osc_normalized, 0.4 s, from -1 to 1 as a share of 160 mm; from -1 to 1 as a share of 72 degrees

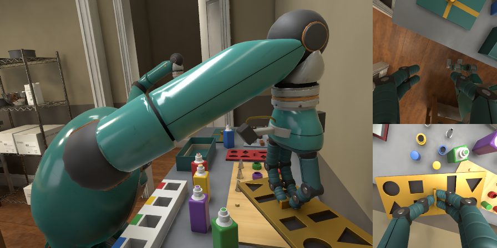R 460 -517 169, 2 4 -100, -12 99 3, 1, tips 0 -9 144, 12 9 146, -12 9 146. L 330 411 198, 1 0 -100, 0 -100 0, 60, tips 0 40 145, 12 -38 147, -12 -38 147. Base. Camera 289 -822 378, 5 97 -23, 99 -7 -9

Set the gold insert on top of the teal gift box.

[-0.094, 0.645, -0.001, -0.017, -0.009, 0.433, 1.00, 0.000, 0.000, 0.000, 0.000, 0.000, 0.000, 0.000, 0.000, 0.000, 0.000, 0.000, 0.000, 0.000, 0.000, 0.000, 0.05, 0.000, 0.000, 0.000, 0.000, 0.000, 0.000, 0.000, 0.000, 0.000, 0.000, 0.000, 0.000]
